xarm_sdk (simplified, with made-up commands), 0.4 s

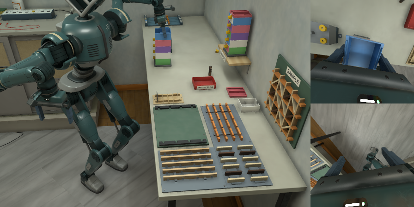R 343 -490 245, 1 1 -100, -90 -43 -1, 110. L 183 504 223, 18 14 -97, 60 -80 0, 91. Base. Camera 1183 -986 960, -48 65 -59, 81 58 -1
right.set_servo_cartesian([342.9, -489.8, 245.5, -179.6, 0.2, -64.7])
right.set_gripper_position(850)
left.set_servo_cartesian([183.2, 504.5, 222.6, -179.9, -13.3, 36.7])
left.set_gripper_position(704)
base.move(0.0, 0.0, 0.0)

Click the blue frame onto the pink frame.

right.set_servo_cartesian([343.3, -488.3, 246.2, -179.7, 0.1, -64.7])
left.set_servo_cartesian([184.1, 506.3, 207.6, -179.8, -13.2, 36.6])
left.set_gripper_position(629)
